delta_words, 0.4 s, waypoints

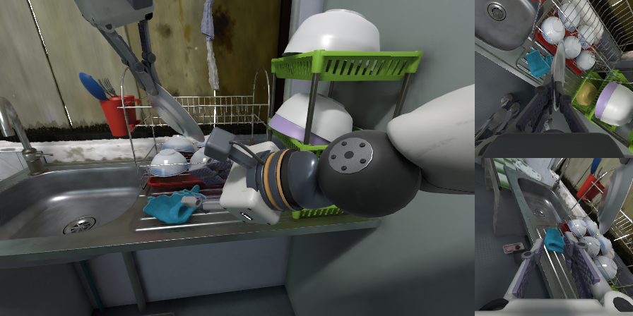R -61 170 277, -70 41 58, 33 -53 78, 36. L -152 14 372, 7 90 43, 68 -36 64, 2. Camera 336, 0 39 92, 100 0 0

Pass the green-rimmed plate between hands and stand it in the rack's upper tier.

R left 1 down 3 near 2 tipaway 0 L left 5 up 67 away 36 tipaway 10 cw 4 tipleft 14 close 2
